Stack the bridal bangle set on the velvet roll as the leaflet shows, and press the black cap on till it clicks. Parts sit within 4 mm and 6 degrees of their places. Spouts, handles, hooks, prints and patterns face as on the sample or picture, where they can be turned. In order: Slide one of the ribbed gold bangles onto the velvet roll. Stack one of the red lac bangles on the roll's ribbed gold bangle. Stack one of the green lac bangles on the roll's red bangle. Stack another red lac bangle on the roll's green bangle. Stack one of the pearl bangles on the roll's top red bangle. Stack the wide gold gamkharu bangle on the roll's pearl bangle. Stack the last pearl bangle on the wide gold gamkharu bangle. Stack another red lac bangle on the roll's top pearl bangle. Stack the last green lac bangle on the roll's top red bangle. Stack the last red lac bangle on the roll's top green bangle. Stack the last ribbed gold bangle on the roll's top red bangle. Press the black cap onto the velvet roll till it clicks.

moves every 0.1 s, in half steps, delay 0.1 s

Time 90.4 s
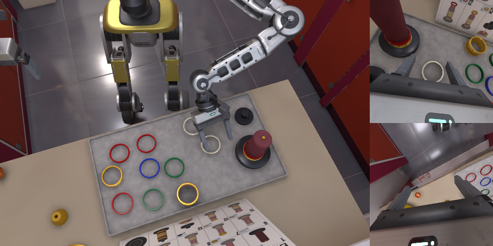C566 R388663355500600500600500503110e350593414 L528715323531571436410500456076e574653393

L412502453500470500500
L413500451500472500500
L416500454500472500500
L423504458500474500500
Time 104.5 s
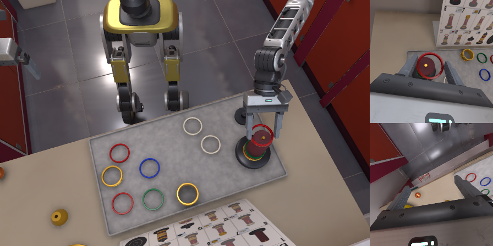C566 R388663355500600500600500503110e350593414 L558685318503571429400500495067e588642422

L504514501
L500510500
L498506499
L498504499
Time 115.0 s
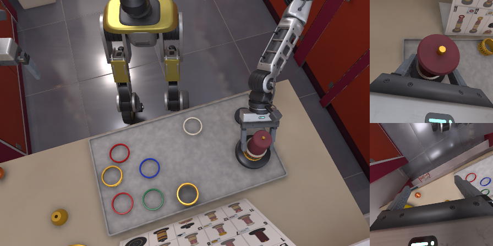C566 R388663355500600500600500504110e350593414 L560711318504571429400500495076e587647418

L500494515
L498488533
L496480553
L489476564
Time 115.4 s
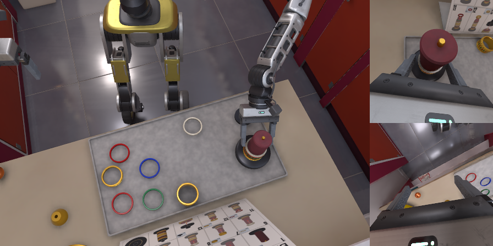C566 R388663355500600500600500504110e350593414 L560709323504571429400500495076e588646421

L475480561
L457490546500498500500
L440502519
L424514488500498500500
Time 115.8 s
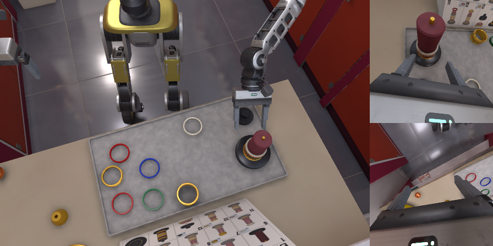C566 R388663355500600500600500503110e350593414 L553706335504570429400500494076e589643431

L413520461500498500500
L415516441500496500500
L422512426
L429506418
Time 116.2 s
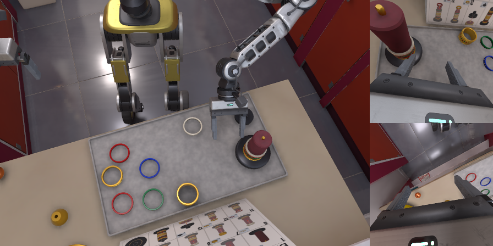C566 R388663355500600500600500503110e350593414 L535709326506570429400500492076e585649413

L434502413e445514404
L439500411500498500500e441508411
L440500409
L439502411
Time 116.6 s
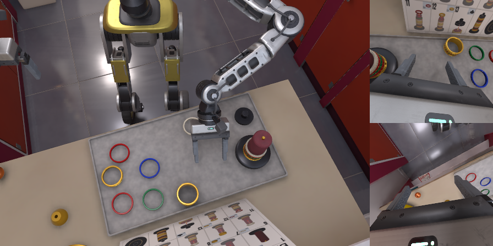C566 R388663355500600500600500504110e350593414 L521710307507571430400500491076e573653392

L439500411
L445506419500498500500
L454516432
L468524453
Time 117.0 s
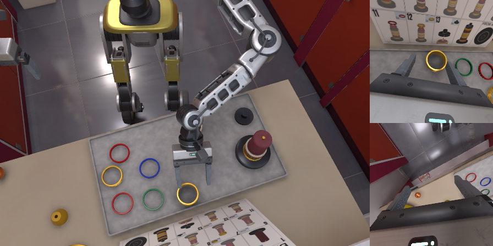C566 R388663355500600500600500503110e350593414 L508711288507571430401500490076e557656377

L485526475
L497520491
hold
hold
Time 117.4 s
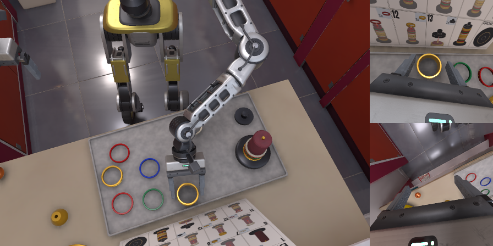C566 R388663355500600500600500504110e350593414 L505716283507571430401500490076e549658373

hold
hold
hold
L502500501
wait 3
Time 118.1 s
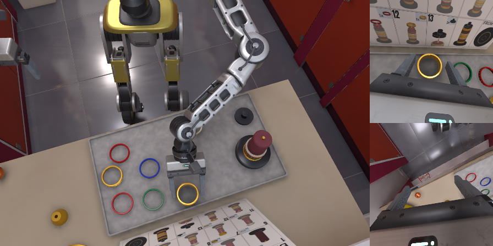C566 R388663355500600500600500503110e350593414 L505716283507571430401500490076e549659373

L500508500
L502516501
L500522500
L500526500
L500524500
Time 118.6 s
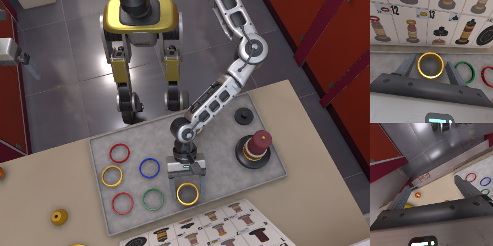C566 R388663355500600500600500503110e350593414 L505719283507571430401500490076e549660373

L502516501
L500508500
hold
hold
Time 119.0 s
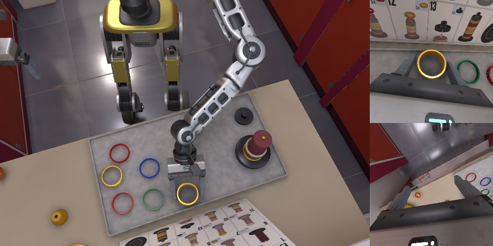C566 R388663355500600500600500503110e350593414 L505722283507571430401500490076e548662373

L500500500500500500495
hold
L500500500500500500495
hold
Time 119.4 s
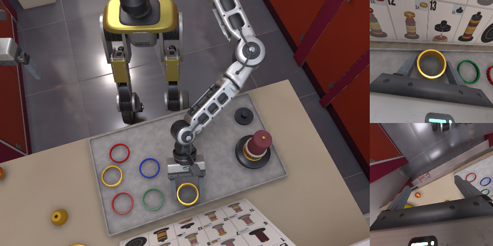C566 R388663355500600500600500503110e350593414 L505722283507571430401500490071e548662373

L500500500500500500495
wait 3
L500490500
L502478501
L506460502
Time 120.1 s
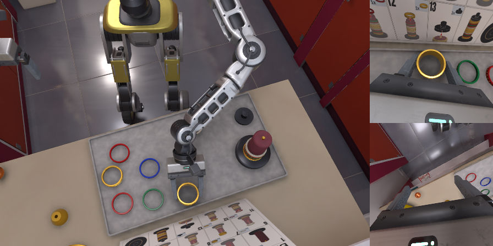C566 R388663355500600500600500503110e350593414 L505721283507571430401500490068e548662373

L512446508
L528438519
L547438531500502500500
L561442539
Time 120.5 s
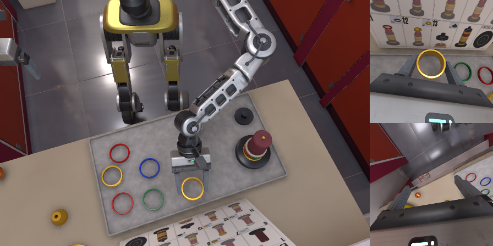C566 R388663355500600500600500503110e350593414 L510709286507571430401500490068e554656375

L570448546500502500500
L574452547
L574452547500502500500
L574452547e558464565
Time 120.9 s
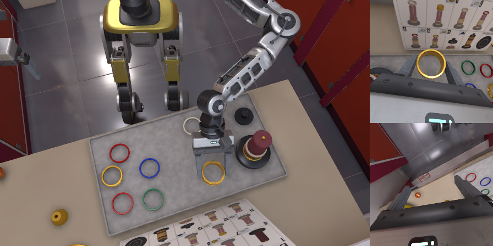C566 R388663355500600500600500503110e350593414 L525698296506571429400500491068e569650386

L574450547500502500500e551466567
L572452547
L574454547500502500500
L575462550
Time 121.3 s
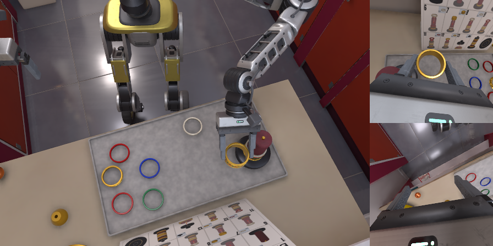C566 R388663355500600500600500503110e350593414 L541687306505570429400500493068e581643401

L573470549500502500500
L565488542
L555500533
L537506524
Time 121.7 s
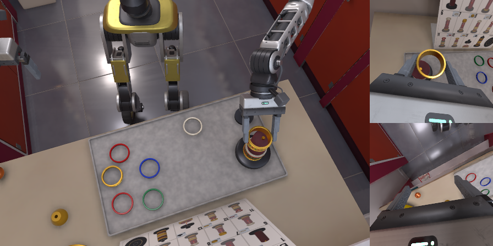C566 R388663355500600500600500503110e350593414 L556683316504570429400500494068e587641417

L523508515500502500500
L510512507
L504514501
L500510500
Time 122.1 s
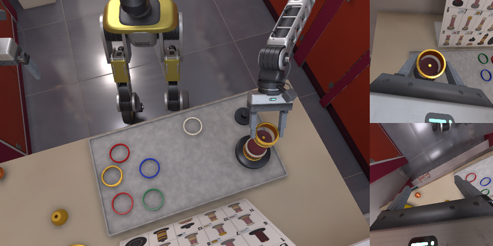C566 R388663355500600500600500503110e350593414 L560685319503570429400500495068e589641423

L500506500
hold
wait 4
L498500499
hold
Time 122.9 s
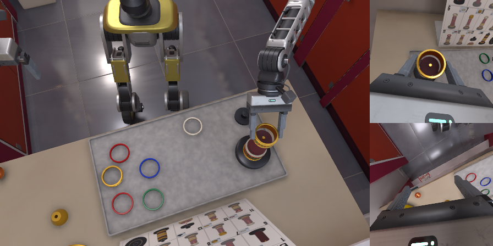C566 R388663355500600500600500504110e350593414 L560686319504570429400500495068e589641423

hold
hold
L500504500
L499508498
L499512498
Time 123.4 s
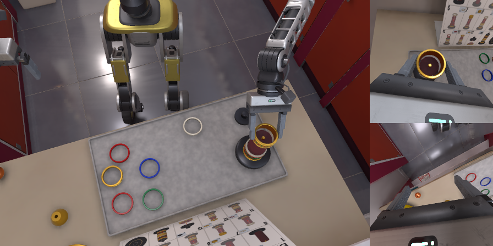C566 R388663355500600500600500503110e350593414 L560686319504570429400500495068e589642423

L500518500
L500532500
L500546500
L500556500
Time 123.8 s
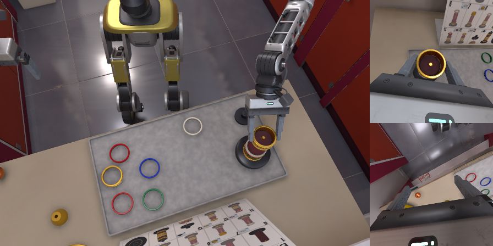C566 R388663355500600500600500504110e350593414 L560691319504570429400500495068e588642422

L500560500
L500552500
L500540500
L500528500
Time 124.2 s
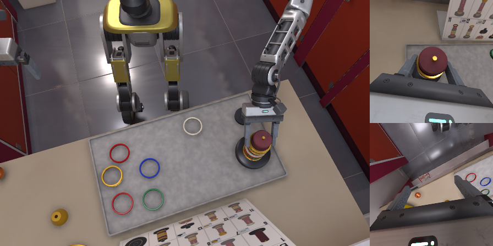C566 R388663355500600500600500503110e350593414 L560703319503570429400500495068e588645421

L499518502
hold
hold
hold
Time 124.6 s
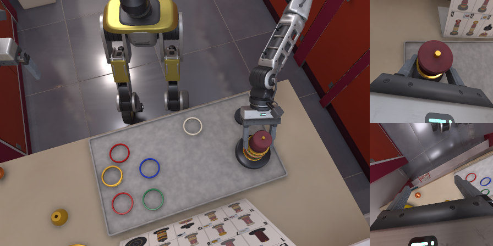C566 R388663355500600500600500503110e350593414 L560707319504570429400500495068e588646420

L500502500502500501510
L500502500502500501508
L501500498
hold
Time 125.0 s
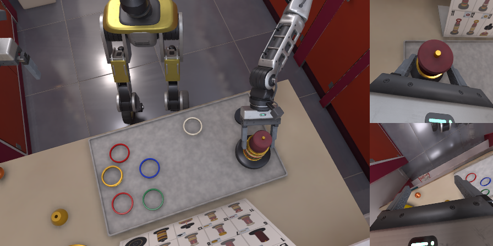C566 R388663355500600500600500503110e350593414 L560707319503571430400500495076e588646420

L499498502
L499496510
L500490521
L498484541
L495478559
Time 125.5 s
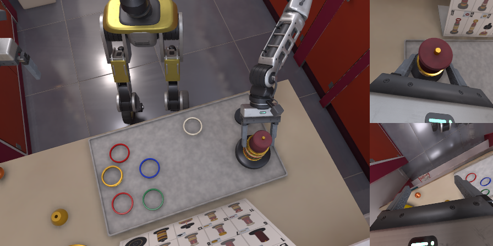C566 R388663355500600500600500503110e350593414 L560706321503571430400500495076e588645422

L485480564500502500500
L471488556500506500500
L451502537500512500500
L433514522500518500500
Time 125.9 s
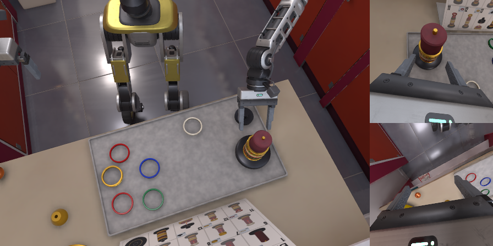C566 R388663355500600500600500503110e350593414 L557702334502571429400500497076e590642432

L414524514500524500500
L400528512500528500500
L396530513500528500500
L393530514500528500500e491520445
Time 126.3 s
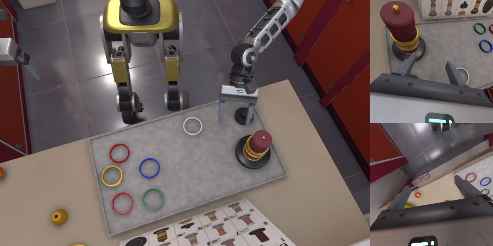C566 R388663355500600500600500503110e350593414 L539706338491571430401500514076e589645428

L398530513500528500500e486522442
L407528512500526500500e484522443
L424534510502520501500
L445536509500516500500
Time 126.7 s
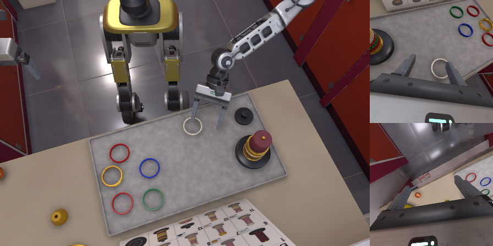C566 R388663355500600500600500503110e350593414 L517713341477571433406500534076e586650415

L469532505500510500500
L485524502
L496514501
hold
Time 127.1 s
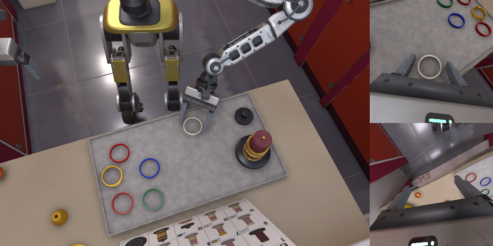C566 R388663355500600500600500504110e350593414 L509720342471571435409500541076e583654410

hold
hold
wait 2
L500506500
L500514500
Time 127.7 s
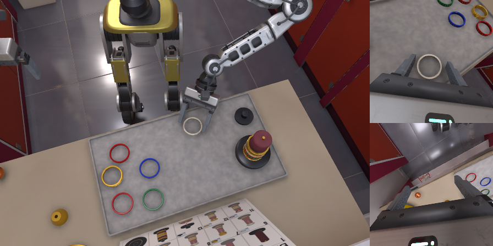C566 R388663355500600500600500503110e350593414 L509720342472571435409500541076e583654409

L500518500
L500516500
L500510500
L500504500
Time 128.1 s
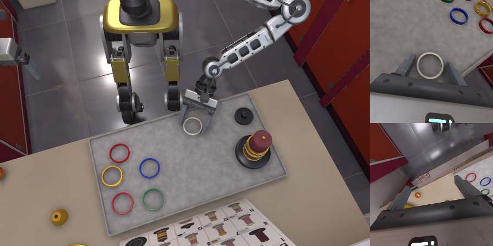C566 R388663355500600500600500503110e350593414 L509724342472571435409500541076e583656409

hold
L500500500500500500495
hold
L500500500500500500495
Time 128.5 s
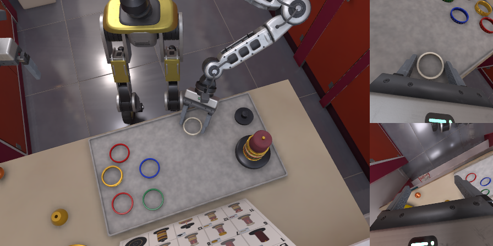C566 R388663355500600500600500503110e350593414 L509724342472571435409500541071e583656409

hold
L500500500500500500495
hold
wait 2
L500490500
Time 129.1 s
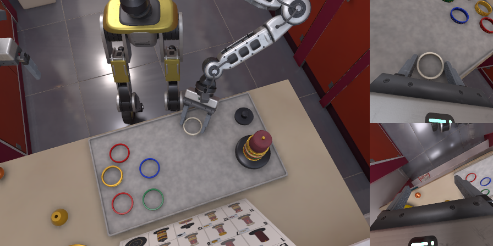C566 R388663355500600500600500503110e350593414 L509724342472571435409500541067e583656409

L502478499
L510460495500498500500
L524448490500494500500
L544440480500488500500
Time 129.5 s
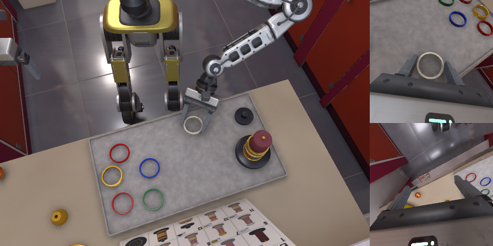C566 R388663355500600500600500503110e350593414 L510719341472571435408500540067e584654410

L561438472500484500500
L568436468500482500500
L573432466500480500500
L575430466500480500500
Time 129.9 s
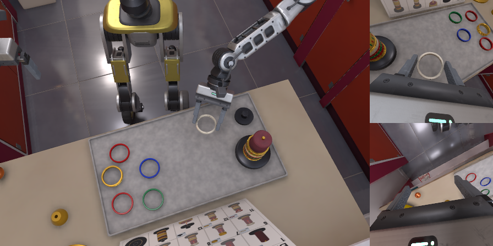C566 R388663355500600500600500503110e350593414 L521706336479571433405500530067e587647417

L575430466500480500500
L575432466500480500500
L577438465500480500500
L580454464500480500500
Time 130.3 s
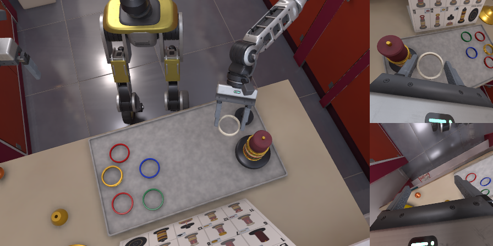C566 R388663355500600500600500503110e350593414 L538691329489571430401500515067e588642423

L580472464498478499500
L571490467498480499500
L556502473500484500500
L539508482500490500500
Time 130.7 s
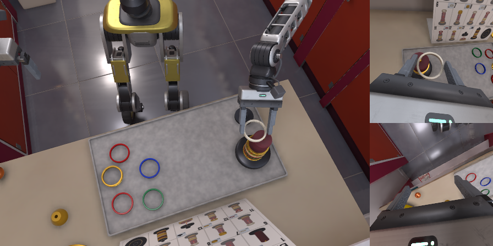C566 R388663355500600500600500503110e350593414 L554684321500571429400500500067e589641423

L522508490500494500500
L509510497
L502512499
L500510500
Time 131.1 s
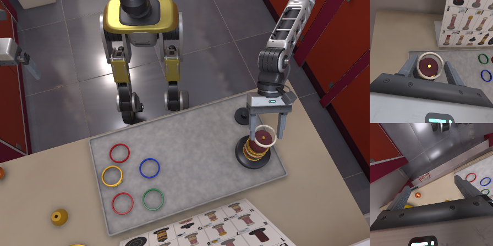C566 R388663355500600500600500503110e350593414 L560686318503571429400499495067e588642422

L500506500
L500504500
hold
hold
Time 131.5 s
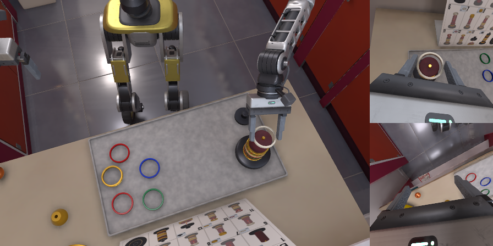C566 R388663355500600500600500503110e350593414 L560687318503571429400500495067e588642422

hold
L499508502
L499518502
L500536500
L500548500
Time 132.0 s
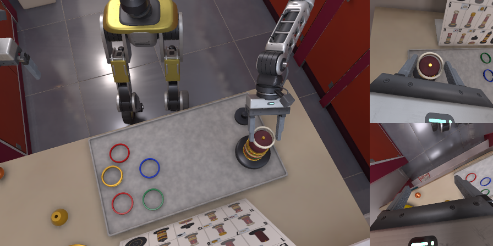C566 R388663355500600500600500503110e350593414 L560689318503571429400500495067e588642422

L500550500
L500542500
L500530500
L500520500
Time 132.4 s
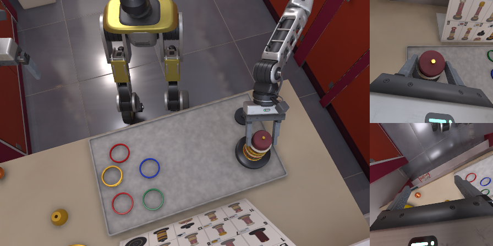C566 R388663355500600500600500504110e350593414 L560699318503571429400500495067e588644421

L500510500
hold
hold
hold
hold
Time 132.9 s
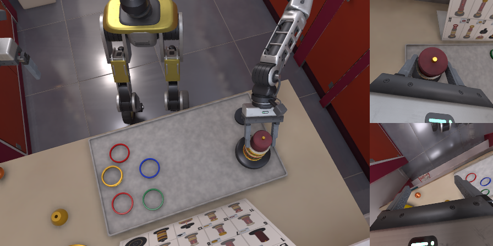C566 R388663355500600500600500503110e350593414 L560702318503571429400500495067e588645420

hold
L500502500
hold
hold
L500502500500500500510
L500502500500500500508
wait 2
L500496506
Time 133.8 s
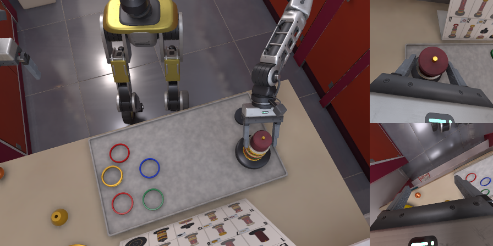C566 R388663355500600500600500503110e350593414 L560702318503571429400500495075e588645420

L500494515
L498488529
L492482546
L481480555
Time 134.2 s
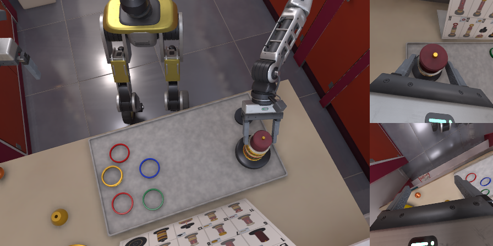C566 R388663355500600500600500503110e350593414 L560701322503571429400500495075e589644424

L465484552
L443492535
L423504512500498500500
L407512495e489510426
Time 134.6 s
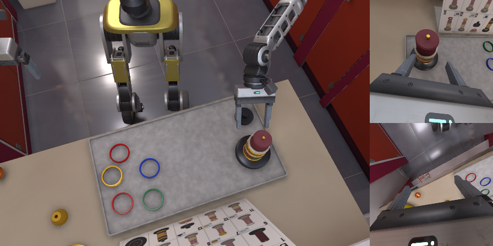C566 R388663355500600500600500503110e350593414 L553698332504571429400500495075e589643430

L402516487
L400516485
L398520484500498500500
L397518481
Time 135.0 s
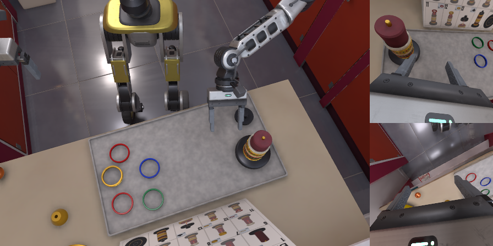C566 R388663355500600500600500503110e350593414 L532701330504571429400500494075e585646412

L399518482
L398518484
L398518484500498500500e426526413
L398518484e418522419
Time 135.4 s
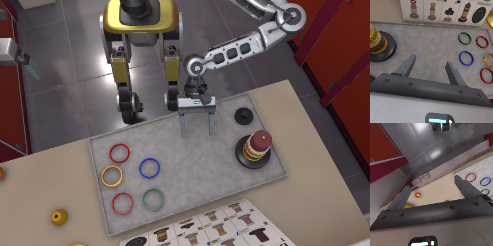C566 R388663355500600500600500504110e350593414 L510705327505570429400500493075e573653391

L398516484
L398518484502500501500
L398518484
L398518484500498500500
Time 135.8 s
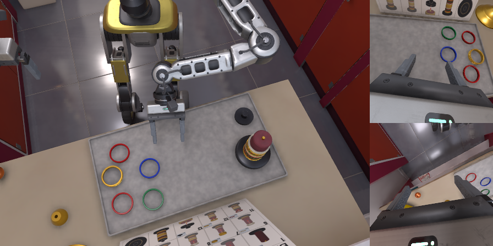C566 R388663355500600500600500503110e350593414 L487709323506571430400500492075e554658375

L398518484
L398518484
L402518485
L412522488
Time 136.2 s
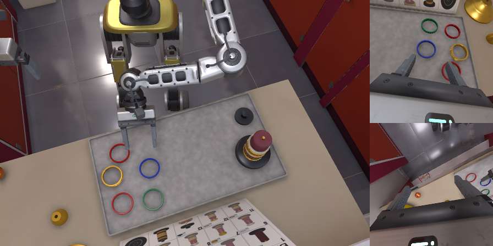C566 R388663355500600500600500503110e350593414 L465713320507571430400500490075e532663368

L428528489
L452530492500498500500
L476528497
L492518500
